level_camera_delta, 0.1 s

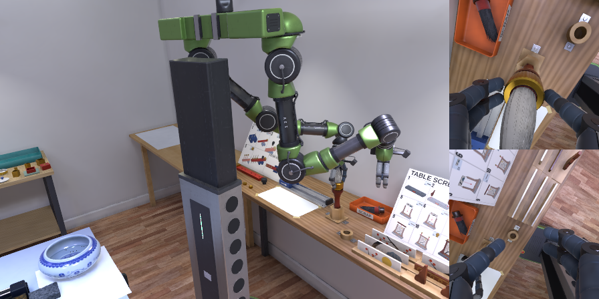R 537 619 1242, 0 100 1, -41 0 -91, 49, tips 0 -34 146, 12 33 147, -12 32 147. L 450 746 1509, 5 100 7, -65 9 -76, 52, tips 0 34 145, 12 -34 146, -12 -34 146. Base. Camera 1735, -3 34 94, 100 9 0

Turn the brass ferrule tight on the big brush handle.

R500500500t500500500i500500500m500500500 L500500499499426500503t500502500i500499500m500499500 B500500500
